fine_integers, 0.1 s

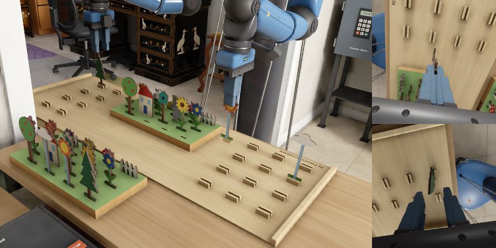R 359 -385 154, 0 0 -100, -100 2 0, 33. L 455 195 164, 0 1 -100, 100 -2 0, 3. Base. Camera 1197 602 516, -72 -52 -45, -61 79 5
35917,-38532,15392,21998,-22420,67,3295,45472,19504,16442,-22385,-21968,-78,300,0,0,0

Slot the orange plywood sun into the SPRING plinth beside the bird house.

35946,-38567,15362,22001,-22422,57,3295,46589,14705,17213,-22394,-21983,-27,31,2,-3,1
